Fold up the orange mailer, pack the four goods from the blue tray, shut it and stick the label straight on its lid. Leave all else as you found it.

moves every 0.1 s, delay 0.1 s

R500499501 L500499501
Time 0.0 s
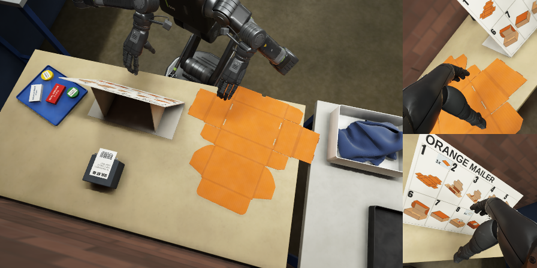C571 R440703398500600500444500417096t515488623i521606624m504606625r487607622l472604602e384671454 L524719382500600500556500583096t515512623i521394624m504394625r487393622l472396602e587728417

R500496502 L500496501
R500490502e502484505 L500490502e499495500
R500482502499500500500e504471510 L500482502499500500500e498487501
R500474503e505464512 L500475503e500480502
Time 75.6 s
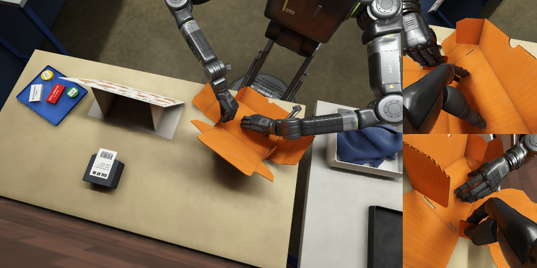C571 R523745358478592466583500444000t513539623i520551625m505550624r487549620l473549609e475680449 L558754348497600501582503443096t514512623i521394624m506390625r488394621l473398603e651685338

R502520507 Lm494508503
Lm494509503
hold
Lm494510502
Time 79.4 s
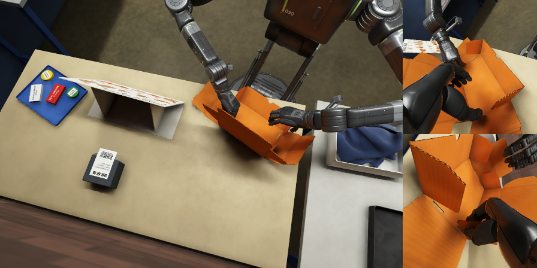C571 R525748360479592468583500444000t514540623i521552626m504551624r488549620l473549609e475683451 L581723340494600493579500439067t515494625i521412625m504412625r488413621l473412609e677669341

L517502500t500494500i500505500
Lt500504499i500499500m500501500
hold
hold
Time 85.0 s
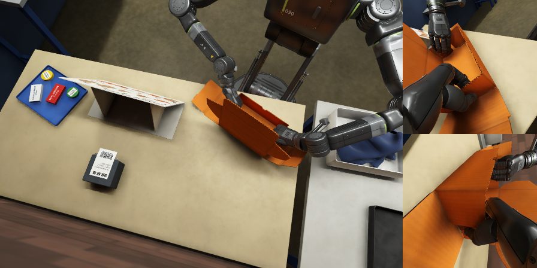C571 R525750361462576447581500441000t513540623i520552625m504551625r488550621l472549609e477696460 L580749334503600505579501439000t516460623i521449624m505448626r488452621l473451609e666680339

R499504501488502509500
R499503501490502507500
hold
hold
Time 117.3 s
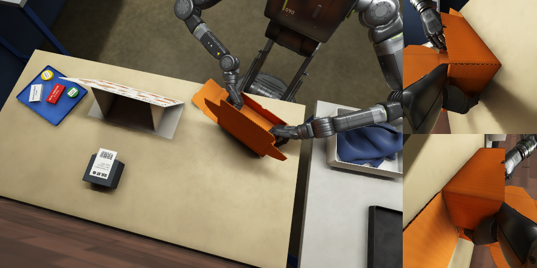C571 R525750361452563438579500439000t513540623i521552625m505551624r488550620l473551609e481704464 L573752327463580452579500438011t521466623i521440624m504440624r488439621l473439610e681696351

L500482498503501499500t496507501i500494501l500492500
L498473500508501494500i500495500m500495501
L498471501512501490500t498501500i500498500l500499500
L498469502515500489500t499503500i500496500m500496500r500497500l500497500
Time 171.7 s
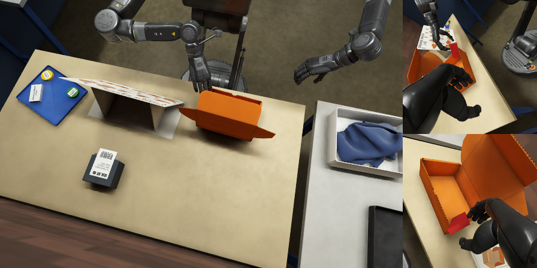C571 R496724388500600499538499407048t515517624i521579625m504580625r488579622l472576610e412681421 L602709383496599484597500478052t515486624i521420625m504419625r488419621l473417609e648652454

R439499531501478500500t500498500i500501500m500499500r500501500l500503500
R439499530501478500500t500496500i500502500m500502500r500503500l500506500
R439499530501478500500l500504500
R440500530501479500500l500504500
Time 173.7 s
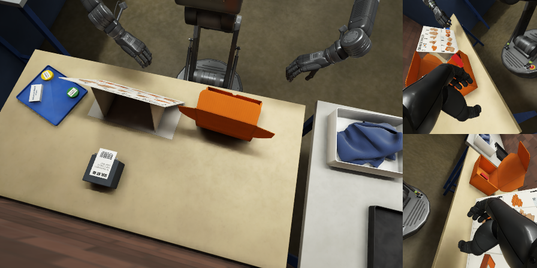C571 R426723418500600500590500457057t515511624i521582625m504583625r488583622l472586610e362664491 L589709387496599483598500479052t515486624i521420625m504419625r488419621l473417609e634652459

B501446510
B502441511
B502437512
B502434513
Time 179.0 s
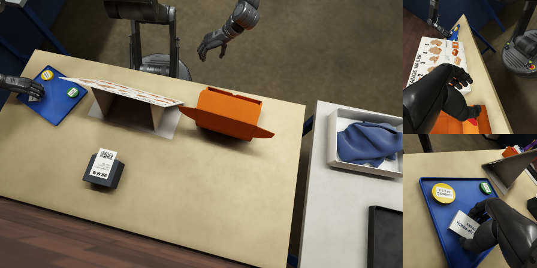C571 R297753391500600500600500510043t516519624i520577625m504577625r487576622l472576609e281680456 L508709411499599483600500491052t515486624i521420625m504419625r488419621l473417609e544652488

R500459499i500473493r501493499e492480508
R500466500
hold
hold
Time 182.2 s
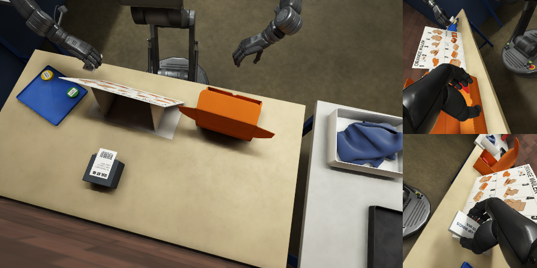C571 R380722413501600500595499470043t514518624i521576625m504576625r488576622l472572609e307664476 L547709403499599483600500493052t515486624i521420625m504419625r488419621l473417609e581652481

B510557504
B509552504
B508546503
B506537502
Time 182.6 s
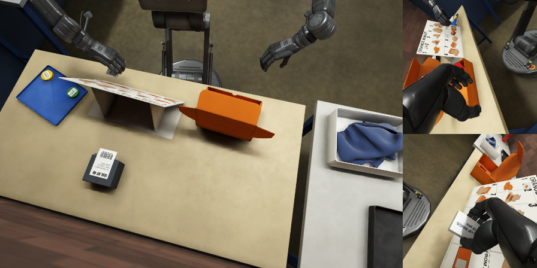C571 R409721405500600500596500471043t514518624i521576625m504576625r488576622l472572609e336664467 L575710398499599483600500495052t515486624i521420625m504419625r488419621l473417609e610652476

B504527502
B503516501
hold
Rt503539486
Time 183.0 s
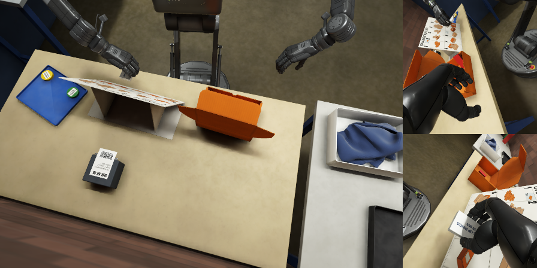C571 R419721403500600500596500471043t514518624i521576625m504576625r488576622l472572609e344664465 L585710397499599483600500495052t515486624i521420625m504419625r488419621l473417609e618652475

hold
hold
hold
hold
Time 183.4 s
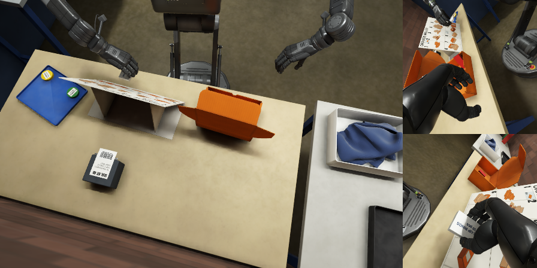C571 R418722403501600500596499471043t514518624i521576625m504576625r488576622l472572609e344664465 L584709397499599483600500495052t515486624i521420625m504419625r488419621l473417609e618652475

hold
hold
L496499498502499500500
L483502489509493502500
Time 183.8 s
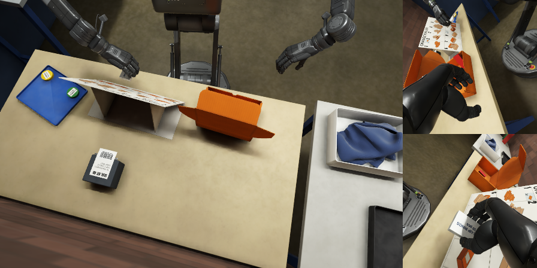C571 R419722403500600500596500471043t514518624i521576625m504576625r488576622l472572609e344664465 L585709396499599483600500495052t515486624i521420625m504419625r488419621l473417609e618652475

L470505479517487504500
L463506474521485504500
L462507474522484504500
L462507475522483505500
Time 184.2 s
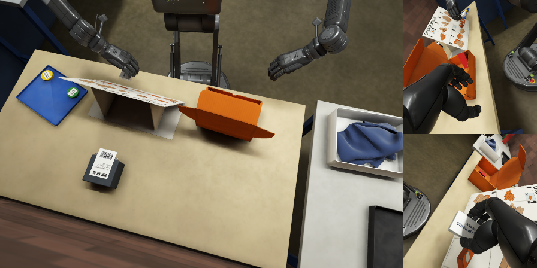C571 R418722403500600500596499471043t514518624i521576625m504576625r488576622l472572609e344664465 L575711390496600503599504511052t515486624i521420625m504419625r488419621l473417609e619659461

L462506476522483505500
L463506478521484504500
L463508479521484505500
L463509481518482507500
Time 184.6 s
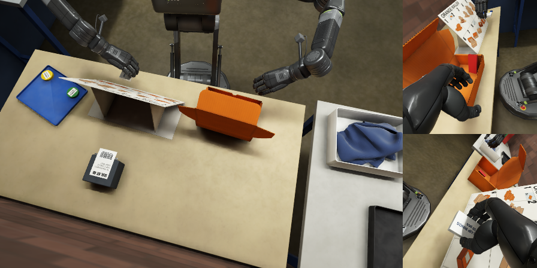C571 R418722403500600500596499471043t514518624i521576625m504576625r488576622l472572609e344664465 L558714381484593533593503535052t515486624i521420625m504419625r488419621l473417609e615671443

L463510484515479509500t500501501i500499500r500499500l500499500
L464511488512478510500e497507496
Rt504539486m500487496 L463512490510477510500t500502500i500498500m500499500r500498500
L463511492509476510500r500499500
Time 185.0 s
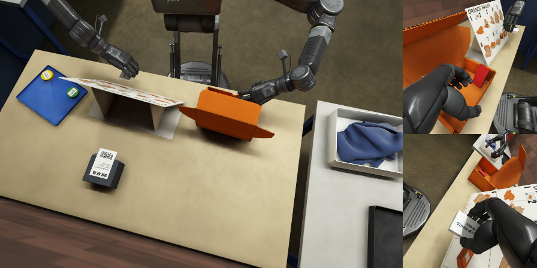C571 R418722403501600500596499471043t514518624i521576625m504576625r488576622l472572609e344664465 L542718374462580547579502561053t515487625i521419625m504419625r488418621l473416609e611677436

L464512493510476511500m500498500r500499500l500499500
L466513494510477511500
L468515496509479510500
L468521502505486506500
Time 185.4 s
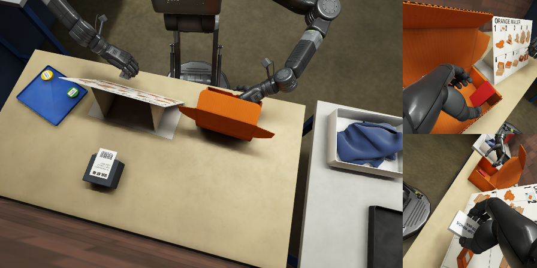C571 R418722403501600500596499471043t516518624i521576625m504576625r488576622l472572609e344664465 L525723371436565540554501584056t515489624i521418625m504417625r488417621l473415609e610681436

Rt502540486 L471524507
L481517506
hold
hold
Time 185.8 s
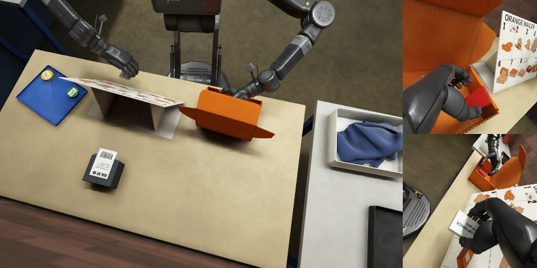C571 R418722403501600500596499471043t516518624i521576625m504576625r488576622l472572609e344664465 L513731372428560535543500590056t515489624i521418625m504417625r488417621l473415609e608686434

hold
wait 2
L501499501
hold
Rt501540486
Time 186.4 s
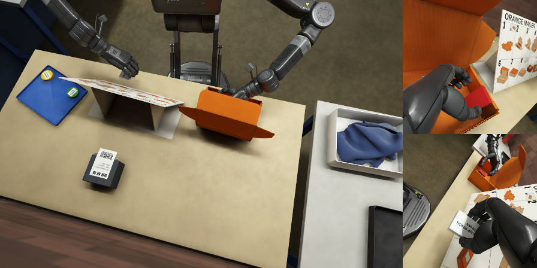C571 R418722403501600500596499471043t516518624i521576625m504576625r488576622l472572609e344664465 L513732372428560535543500590056t515489624i521418625m504417625r488417621l473415609e608686435

L500499500
hold
L498500501
L490507505
L482514509e495506494
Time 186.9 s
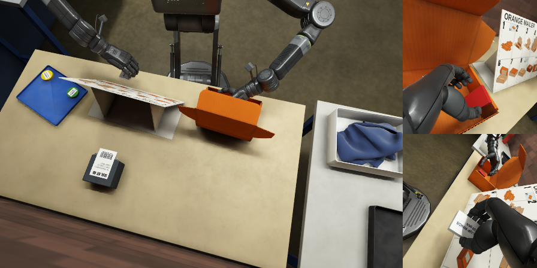C571 R418722403501600500596499471043t516518624i521576625m504576625r488576622l472572609e344664465 L513732372428560534543500590056t515489624i521418625m504417625r488417621l473415609e608686435

L482515509e494506493
L487511506e496504495
L493506503
hold
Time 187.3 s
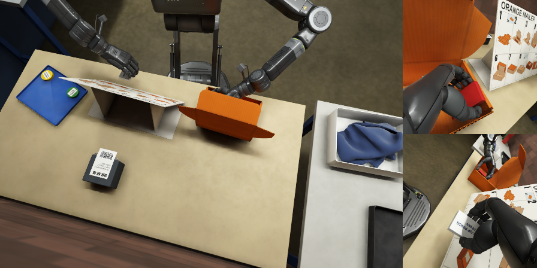C571 R418722403501600500596499471043t516518624i521576625m504576625r488576622l472572609e344664465 L506738376428560535543500590056t515489624i521418625m504417625r488417621l473415609e606688432

hold
Lt500497500i500503500m500503500r500503500l500504500
Rt500540486 Lt500491500i500508500m500508500r500508500l500509500
Lt500488500i500512500m500512500r500512500l499513500
Lt500493500i500508500m499508500r500508500l499505500
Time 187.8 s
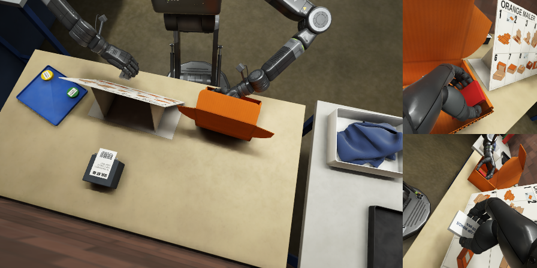C571 R418722403501600500596499471043t515518624i521576625m504576625r488576622l472572609e344664465 L506738376428560535543500590050t515486624i521421626m504420625r488420621l473419609e606688432

Lt501485498i499506499m500501499r500501500
Lt502466491i499512497m500503498r500503500
Lt504455484i499519495m500508497r500505499
Lt503459485i499522494m500510497
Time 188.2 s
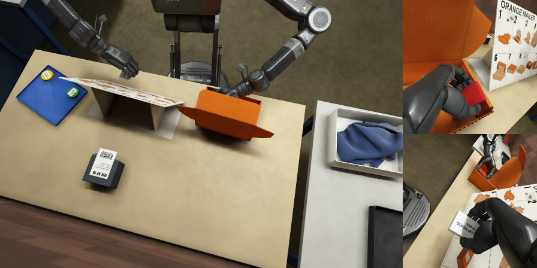C571 R418722403501600500596499471043t514518624i521576625m504576625r488576622l472572609e344664465 L506738376428560535543500590045t516483624i521423626m504423625r487425622l472424609e606688432

Lt503458484i500527493m500515496l500504500
hold
Lt502459484m501515496
L501499500i499527493
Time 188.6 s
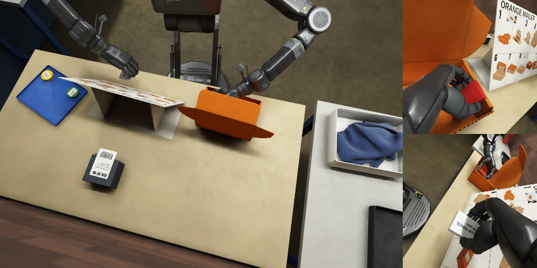C571 R418722403501600500596499471043t514518624i521576625m504576625r488576622l472572609e344664465 L506738376428560534543500590043t517481624i521423626m504423625r487425622l472427609e606688432

L506495497498499494500
L512491494495498488500
L514491493493498483500
L512493494492498480500
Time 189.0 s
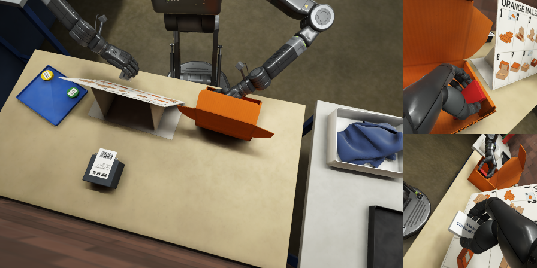C571 R418722403501600500596499471043t514518624i521576625m504576625r488576622l472572609e344664465 L509736374433567531542499591043t517481624i521423626m504423625r487425622l472428609e607683431

L512494492492497479500
L513496491491497478500t501459484r501505499
L514498490491497478500
L516499488491497478500
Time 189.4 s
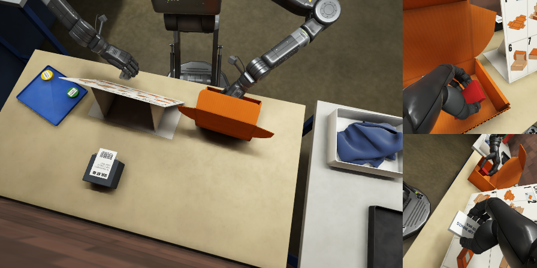C571 R418722403501600500596499471043t514518624i521576625m504576625r488576622l472572609e344664465 L515735371456587520538498592043t516481624i521423626m504423626r487427621l472428609e608676429

L518503487491497478500
L519505485491498478500
L519507485492498478500
L519509484492497479500
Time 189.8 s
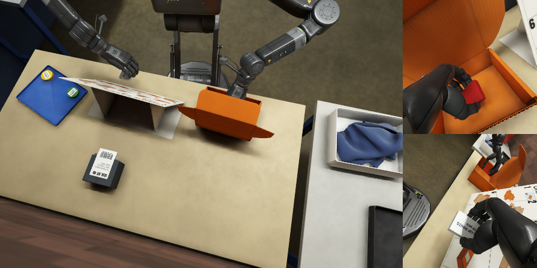C571 R418722403501600500596499471043t514518624i521576625m504576625r488576622l472572609e344664465 L523737365486599507534498594043t516481624i521423626m504423626r487427621l472428609e606676425

L517516479493498483500
L513521475495499489500e488506486
L507515483498499494500
hold
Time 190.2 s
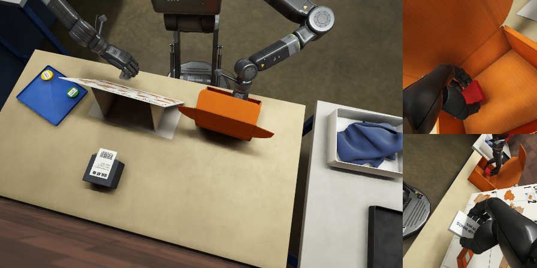C571 R418722403501600500596499471043t514518624i521576625m504576625r488576622l472572609e344664465 L532743356510599498530499595043t516481624i521423626m504423626r487427621l472428609e602678419

hold
hold
hold
L499511502498500497500
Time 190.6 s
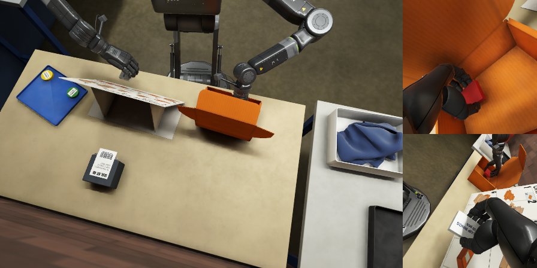C571 R418722403501600500596499471043t514518624i521576625m504576625r488576622l472572609e344664465 L532744354512599497530499595043t516481624i521423626m504423626r487427621l472428609e601678418

L498521503497500495500
L498521503499501496500
L499514501t500468490i499521496m500512497r500503500
L500507500500500499500t500489498i500507499m500504499r500501500
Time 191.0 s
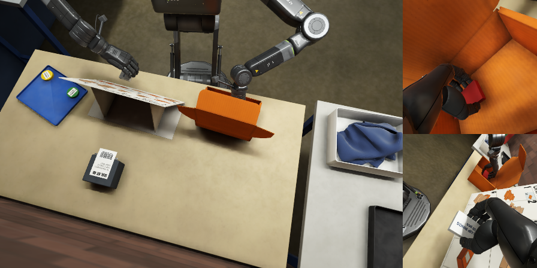C571 R418722403501600500596499471043t514518624i521576625m504576625r488576622l472572609e344664465 L532751355517598495530500595043t516481624i521423626m504423626r487427621l472428609e599682417

L501503500t500501500i500499500m500499500r500499500l500499500
Lt500501500i500499500m500499500r500498500l500498500
Lt500501500i500498500m500498500r500497500l500497500
Lt500501500i500498500m500498500r500496500l500497500
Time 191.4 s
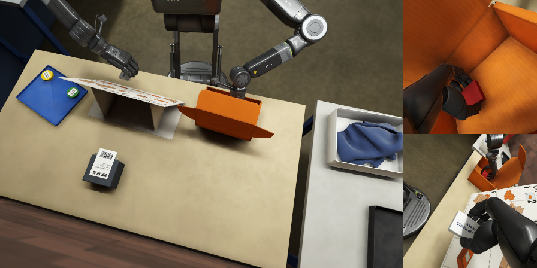C571 R418722403501600500596499471043t514518624i521576625m504576625r488576622l472572609e344664465 L532753355518598495530500595048t516483624i521421626m504421626r487427621l472427609e598683417

Lt500505500i500495500m500495500r500493501l500493500
Lt500511500i500491500m500491500r500488501l501489500
Lt500508500i500489500m500494500
Li500490499m500499499r500495500
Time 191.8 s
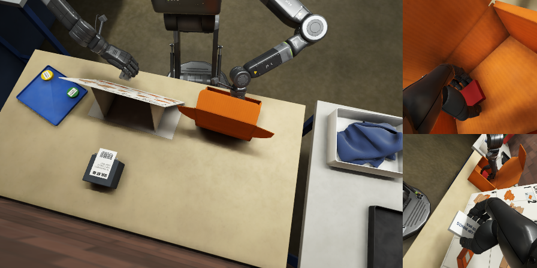C571 R418722403501600500596499471043t514518624i521576625m504576625r488576622l472572609e344664465 L532753355518598495530500595057t516488624i521417626m504416626r487419622l472419609e598683417

L500498500t499500500l500498500
L501491501500500501500
L501481501i500503500l499498500
L502471502501500503500t500499500i500506500
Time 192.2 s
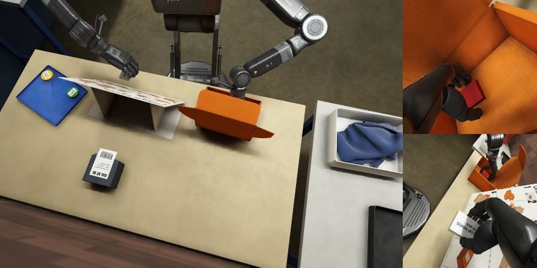C571 R418722403501600500596499471043t514518624i521576625m504576625r488576622l472572609e344664465 L532752355517598495530500595067t515493624i521407625m504414625r487414622l473414609e599683417

L502467503502500506500i500507500
L502478503
L500491501
hold
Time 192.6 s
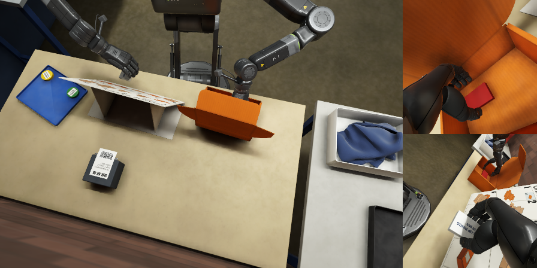C571 R418722403501600500596499471043t514518624i521576625m504576625r488576622l472572609e344664465 L532740356512599496530500595063t515492624i521414625m504414625r487414622l472412609e602678420

hold
R524499492500506500500 L507484508499500505500e511489513
R549499484500513500500 L514468517498500509500r500501500
R562499481500516501500 L523463520498499511500
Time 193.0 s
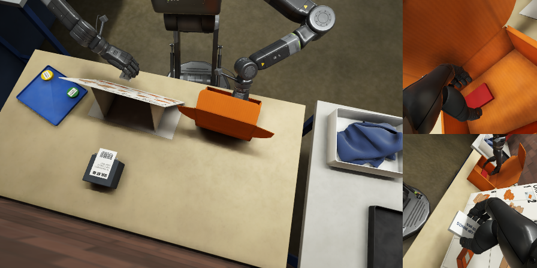C571 R421722401501600500595499468043t514518624i521576625m504576625r488576622l472572609e344665462 L532738357509599496530501595062t515492624i521415625m504414625r487414622l472412609e604676422

R561499481500516501500 L528467517500498512500i500501500r500502500l500502500
R560499481500517500500 L538469512502496514500t500495500i500504500m500501500
R558499482499519500500 L546471509503495515500t500498500i500502500m500502500r500502500l500502500
R553500485499523500500 L551474507503494515500t500495500i500503500
